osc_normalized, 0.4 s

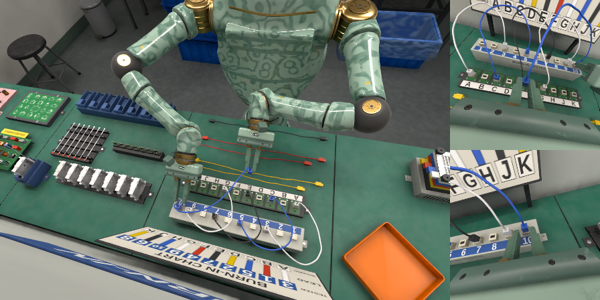R 623 -184 95, 82 1 -57, 1 -100 -1, 20. L 483 22 142, 81 0 -59, 0 -100 0, 12. Base. Camera 812 88 818, -47 -21 -86, -26 96 -9

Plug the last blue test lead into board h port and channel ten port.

[-0.576, -0.020, 0.101, 0.000, 0.000, 0.000, 0.63, 0.002, -0.009, -0.002, 0.000, 0.000, 0.000, 1.00, 0.000, 0.000, 0.000]
